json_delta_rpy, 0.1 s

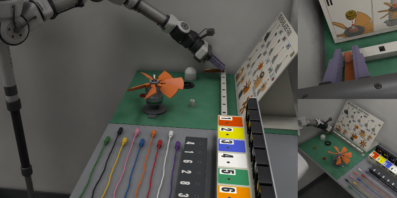R 951 343 876, 77 0 -64, 0 -100 0, 18. Base. Camera 909 -1207 1437, -15 90 -42, 99 16 -1

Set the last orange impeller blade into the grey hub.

{"arm": {"grip": 0.00}}
